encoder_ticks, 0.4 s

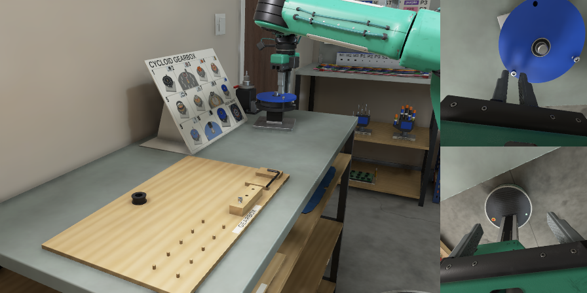R joints 143 42 -100 125 -44 89 -100, 347 -140 377, 0 1 -100, 0 -100 -1, 110. L joints 102 9 -103 79 -76 82 -115, 625 -35 144, 0 0 -100, -3 -100 0, 18. Torso joints 619. Base. Camera -23 1126 403, 59 -74 -33, -78 -62 0
3669,2525,910,3473,1550,3064,907,110,3205,2154,874,2944,1179,2976,742,18,619,0,0,2048

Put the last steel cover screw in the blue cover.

3669,2524,910,3473,1550,3064,908,110,3228,2258,872,3067,1174,2977,806,22,619,0,0,2048
